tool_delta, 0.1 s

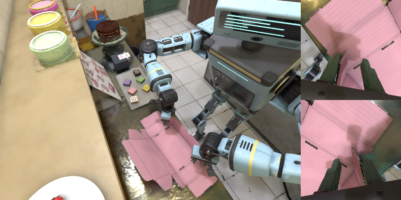R 40 818 472, -6 100 -3, 15 4 99, 39. L 194 819 232, -6 100 -4, -96 -5 28, 40. Base. Camera 1682, -5 79 61, 100 6 0

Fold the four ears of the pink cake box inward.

R500500500500500500504 L500500501500500500501 B500500500
